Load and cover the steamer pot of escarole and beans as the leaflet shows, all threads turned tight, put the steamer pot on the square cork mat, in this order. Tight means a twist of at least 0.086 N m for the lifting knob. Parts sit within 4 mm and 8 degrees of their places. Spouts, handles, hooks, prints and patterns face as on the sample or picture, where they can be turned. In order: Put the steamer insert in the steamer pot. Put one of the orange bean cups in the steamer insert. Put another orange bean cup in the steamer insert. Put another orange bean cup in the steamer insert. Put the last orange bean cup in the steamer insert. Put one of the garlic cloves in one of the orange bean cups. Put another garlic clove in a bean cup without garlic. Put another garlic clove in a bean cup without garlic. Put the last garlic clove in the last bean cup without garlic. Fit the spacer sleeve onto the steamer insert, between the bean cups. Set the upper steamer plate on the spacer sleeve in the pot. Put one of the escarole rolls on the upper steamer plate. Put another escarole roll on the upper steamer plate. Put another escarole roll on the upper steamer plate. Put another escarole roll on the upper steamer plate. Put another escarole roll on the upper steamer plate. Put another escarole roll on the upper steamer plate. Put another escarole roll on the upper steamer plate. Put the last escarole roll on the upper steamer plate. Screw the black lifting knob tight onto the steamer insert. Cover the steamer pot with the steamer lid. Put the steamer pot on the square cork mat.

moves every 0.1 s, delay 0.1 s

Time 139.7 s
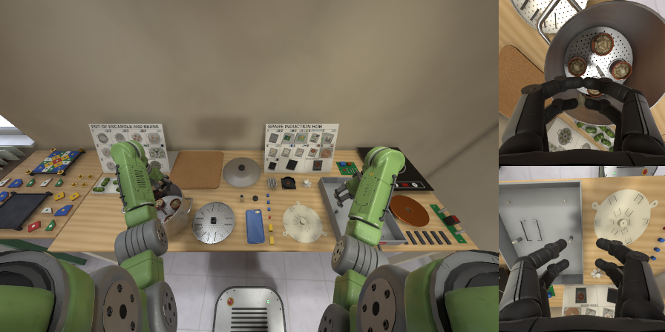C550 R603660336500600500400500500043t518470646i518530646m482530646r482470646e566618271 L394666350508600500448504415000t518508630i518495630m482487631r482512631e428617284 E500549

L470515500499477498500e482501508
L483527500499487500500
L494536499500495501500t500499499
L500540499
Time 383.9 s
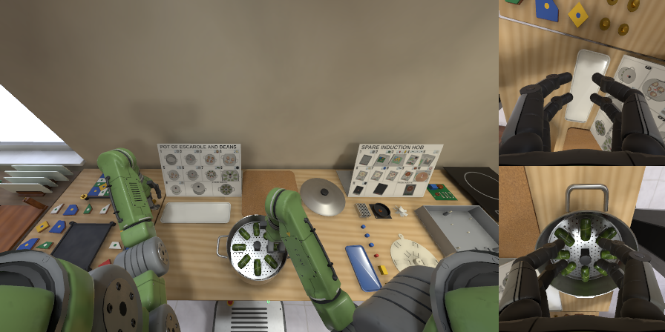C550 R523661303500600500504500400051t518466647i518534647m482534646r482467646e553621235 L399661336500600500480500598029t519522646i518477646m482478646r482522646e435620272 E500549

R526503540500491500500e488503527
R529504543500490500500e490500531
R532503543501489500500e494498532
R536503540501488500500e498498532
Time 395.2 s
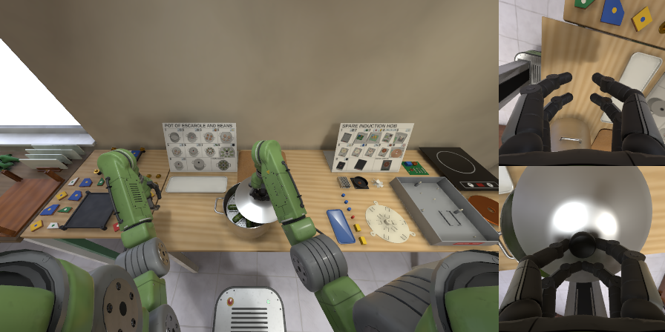C550 R513656341500600500599500489032t519477646i518525646m482505640r482495640e539612271 L399661336500600501480499598029t519522646i518477646m482478646r482522646e435621271 E500549

hold
hold
R502498495
R503496489
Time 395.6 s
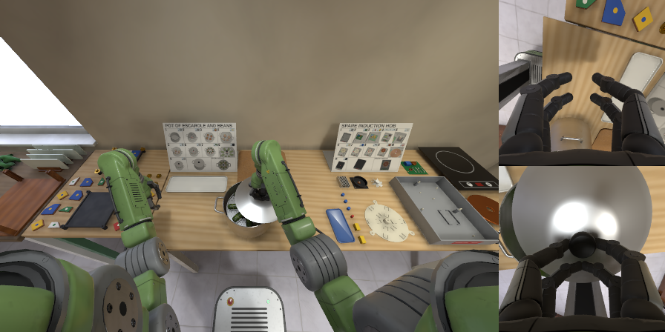C550 R514657340500600500599500489032t519477646i518525646m482505640r482495640e539612269 L399662336500600500480500598029t519522646i518477646m482478646r482522646e435621270 E500549

R504496486500500500500e503503493
R504496487e502504495
R503498492e501502497
Re500500501
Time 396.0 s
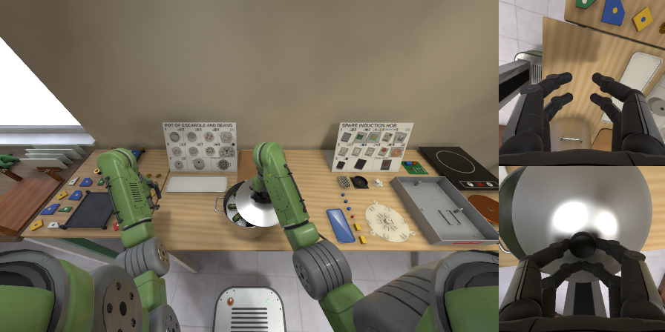C550 R515655337500600500599500489032t519477646i518525646m482505640r482495640e540612267 L399661336500600501480500598029t519522646i518477646m482478646r482522646e435620271 E500549

hold
hold
hold
hold
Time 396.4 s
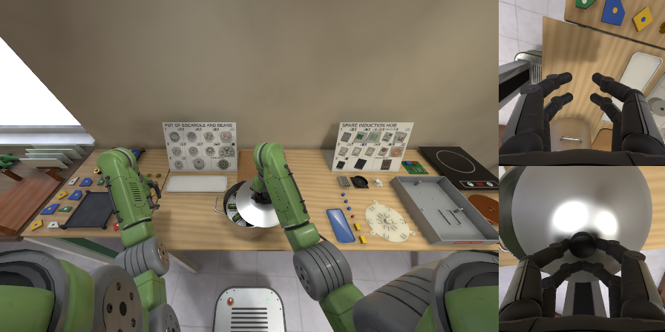C550 R515655336500600499599500489032t519477646i518525646m482505640r482495640e541612266 L399661336500600500480500598029t519522646i518477646m482478646r482522646e435620271 E500549

R501497496
R501498496
hold
hold
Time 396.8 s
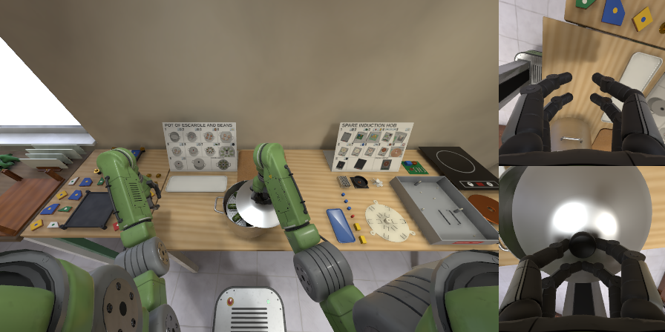C550 R515655336500600499599500489032t519477646i518525646m482505640r482495640e541612266 L399661336500600500480500598029t519522646i518477646m482478646r482522646e435620271 E500549

hold
R496499499
R491500500
R486501500
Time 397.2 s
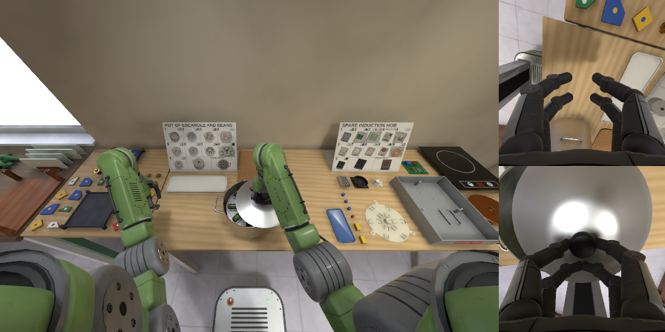C550 R513656336500600499599500489032t519477646i518525646m482505640r482495640e540613267 L399661336500600500480500598029t519522646i518477646m482478646r482522646e435620271 E500549

R483502500
R482502501
R482502501
R483502501
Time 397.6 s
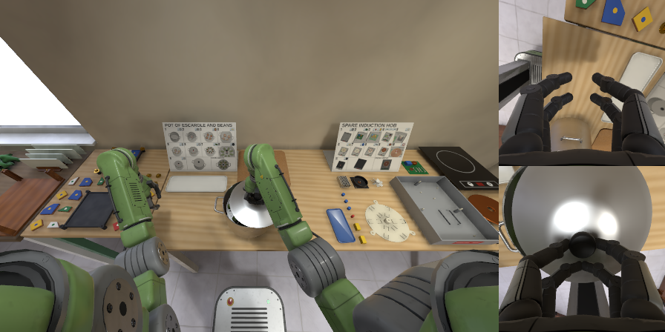C550 R505657337501600499599499489032t519477646i518525646m482505640r482495640e537614270 L399661336500600500480500598029t519522646i518477646m482478646r482522646e435620271 E500549

R483502501
R488503501
R493504500 L501499498
R498505499
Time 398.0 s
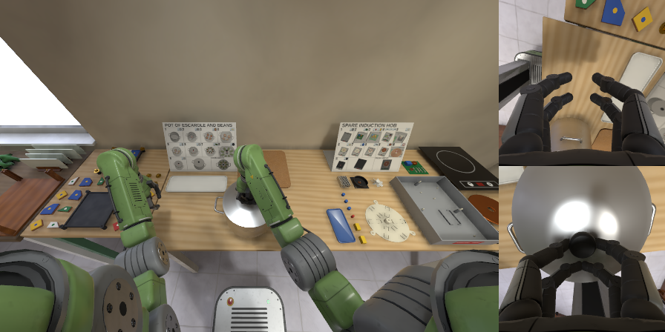C550 R499659338501600499599499489032t519477646i518525646m482505640r482495640e534615272 L399661336500600500480500598029t519522646i518477646m482478646r482522646e435620271 E500549

R500506498t500525490i501461482m500482490r500518490
R501504498t500509497i500486496m500494497r500506497
Rt500499500i500501500m500501500r500499500
Rt500499500i500501500
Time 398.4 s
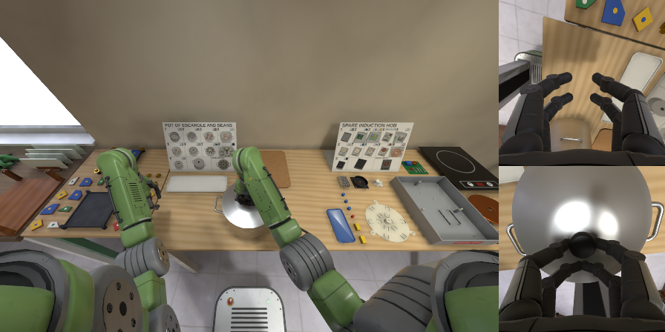C550 R499661338500600500599500489033t519476646i518526647m482505641r482494640e534616272 L399661336500600500480500598029t519522646i518477646m482478646r482522646e435620271 E500549

Rt500499500i500501500m500501500r500499500
Rt500498500i500501500m500501500r500498500
Rt500495500i500505500m500508502r500492502
Rt500491500i500508500m500518504r500482504
Rt500494500i500507500m500520505r500481505
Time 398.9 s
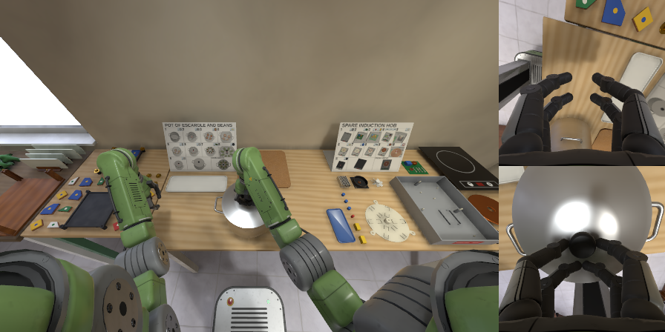C550 R499661338500600500599500489045t519470647i518531647m482513642r482486642e534616272 L399661336500600500480500598029t519522646i518477646m482478646r482522646e435620271 E500549

Rt500498500i500502500m500517504r500484504
Ri500498500m500510502r500491502
Ri500497500r500495501
R501499499m500503500
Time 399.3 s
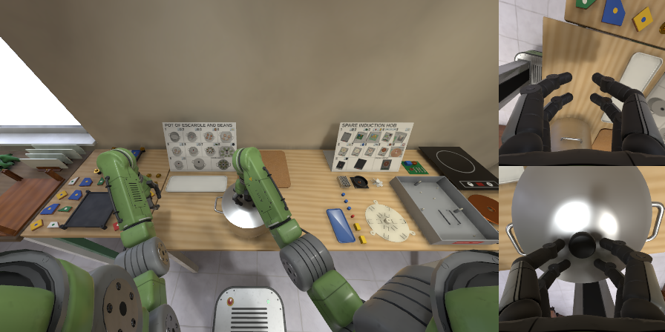C550 R499661338500600500599500489050t519468647i518534647m482529646r482471646e534616272 L399661336500600500480500598029t519522646i518477646m482478646r482522646e435620271 E500549

R501495499
R501490499r500499500
R502487499r500499500
R502487499
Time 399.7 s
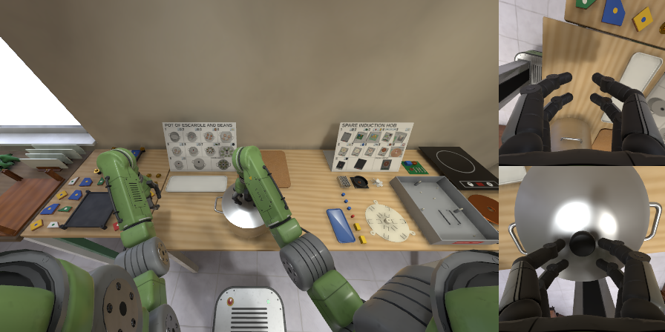C550 R499658338500600500599500489048t519468647i518532647m482531646r482469646e534614272 L399661336500600500480500598029t519522646i518477646m482478646r482522646e435620271 E500549

R501491499
hold
hold
hold
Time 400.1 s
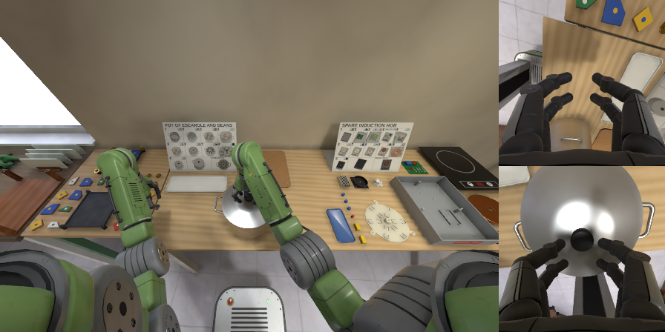C550 R499656338500600500599500489048t519468647i518532647m482531646r482469646e534613272 L399661336500600500480500598029t519522646i518477646m482478646r482522646e435620271 E500549

hold
hold
R501499500
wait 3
R503497499500504500500t500495500i500505500m500506500r500494500 L505499499500494500500t500506500i500494500m500494500r500506500
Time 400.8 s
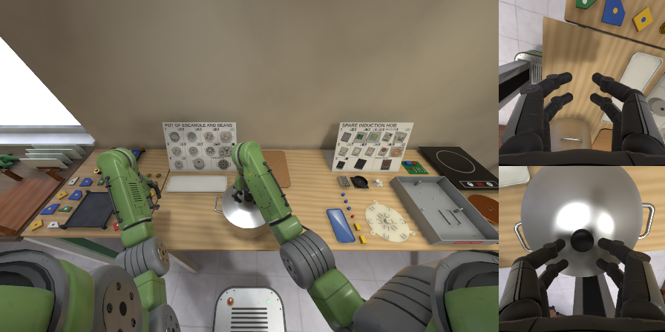C550 R499656338500600500599500488048t519468647i518532647m482531646r482469646e534613272 L399661336500600500478500598029t519522646i518477646m482478646r482522646e435620271 E500549

R505495499500510500500t500489500i500511500m500512500r500488500 L511499500500487500500t500512500i500489500m500488500r500512500
R508497499500522500500t500484500i500516500m500516500r500483500 L519498501500477500500t500516500i500484500m500483500r500517500e507498497
R511500499500534500500t500482500i500518500m500518500r500481500 L526498502500467500500t500518500i500482500m500481500r500519500e510496495
R514501500500540500500t500487500i500514500m500514500r500486500 L531499502500461500500t500518500i500481500m500481500r500519500e511498495
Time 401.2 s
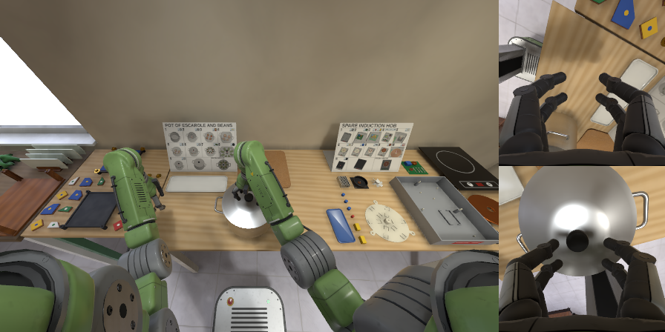C550 R502656338500600499587499451083t519450647i518549647m482549647r482451647e535614272 L407661337500600500442500582065t519541647i518460647m482460646r482540647e438620270 E500549

R514502500500542500500e505503498 L533499502500458500500t500517500i500482500m500482500r500518500e511500496
R514501500501543500500e505498497 L533498502500456500500e510500497
R513501500500544500500t500499500e505501498 L532499502500456499500e509500498
R513501500500544500500e504502499 L532499503500456499500e509500498
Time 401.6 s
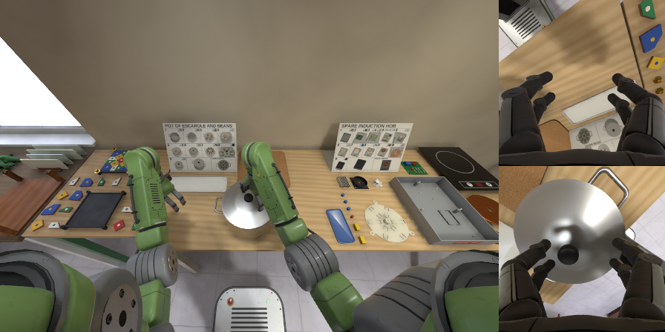C550 R508657339500600500539500408093t519446647i518554647m482554647r482446647e537616271 L421661338500600500404500529093t519555647i518446647m482446646r482554647e442621268 E500549

R514501500500543499500e504502499 L532499503500456500500e509499499
R514501500500543500500e504502498 L532498503500456500500e509499499
R514501500500544500500e504503499 L533499502500456499500e508499499
R513501500500543500500e504502499 L532499502500457499500e508499500
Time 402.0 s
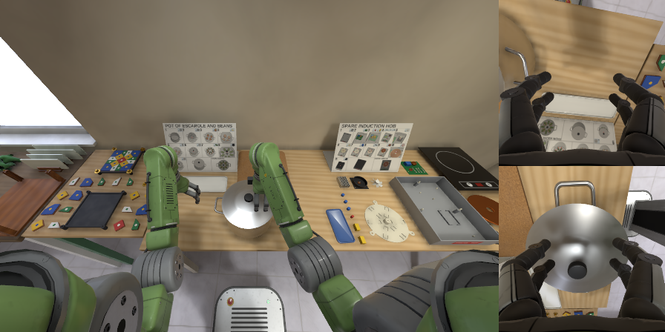C550 R513658340500600500475500403093t519445647i518554647m482554647r482446647e539617270 L435661340500600500407500464093t519555647i518446647m482445646r482555647e446621267 E500549

R513501500500543500500e504501498 L532499502500456500500e508500502
R513501500500543499500e504501499 L532498503500456500500e508500502
R514501500500544499500e504501499 L532498503501456499500e507500503
R514501500500544500500e504502499 L532499503501457499500e507499503
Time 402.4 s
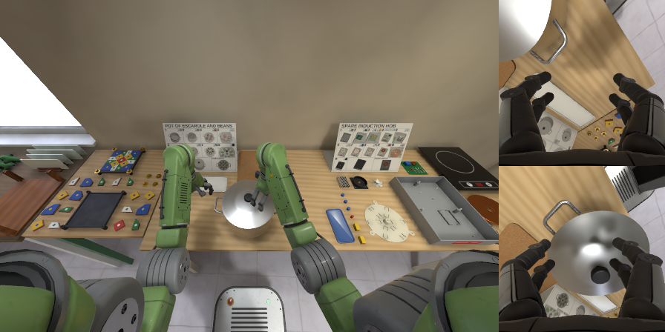C550 R519658340500600500421500439093t519445647i518554647m482554647r482446647e541617270 L449661341500600500448500415093t519555647i518446647m482445646r482555647e450620267 E500549

R513501500500544500500e504501499 L532500502500458499500e508499504
R513501500500543500500e504502499 L527502501500463500500
R513501500500543500500e504501499 L521506501500470500500e506506504
R513501499500543500500e502499500 L513510500500482499500e503505501
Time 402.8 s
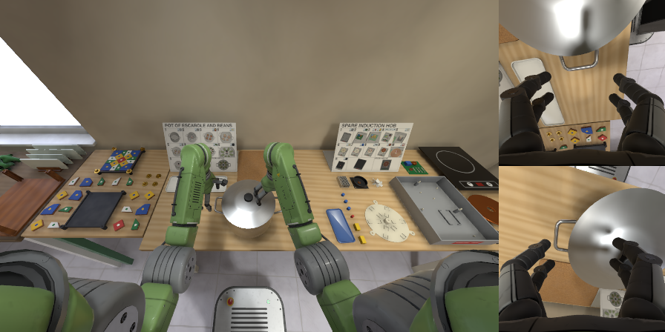C550 R524658340500600500400500492093t519445647i518554647m482554647r482446647e542617269 L459661342499600500492499400093t519555647i518446647m482445646r482555647e453621269 E500549

R513500500500543500500e502497499 L505511499500492499500e501505499
R513502500500544500500 L501508499
R512501500500544500500 L500502499
R512501500500543499500e503502500
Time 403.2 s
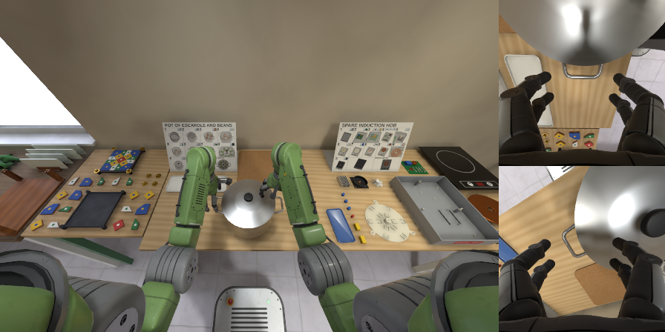C550 R530659341500600500421500562093t519445647i518554647m482554647r482446647e544619268 L461665343500600499500499400093t519555647i518446647m482445646r482555647e453622269 E500549

R513501500500543499500e503499499
R513501499500543500500e504500499
R514502500501543500500e504503499
R512504500501540500500e503505500
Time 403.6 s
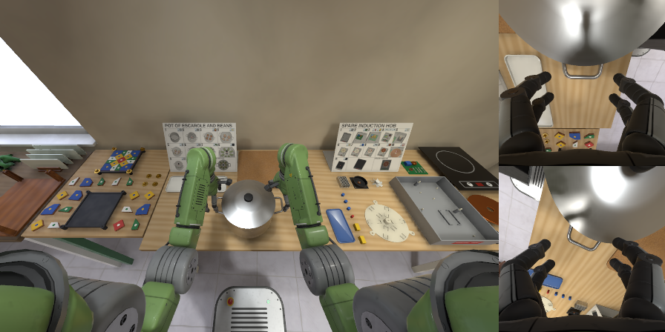C550 R535660341500600500467500594093t519445647i518554647m482554647r482446647e546619268 L461665343500600499499499400093t519555647i518446647m482445646r482555647e453623269 E500549

R510508499500534500500
R506511499500521500500
R502512500500509500500
R501507499
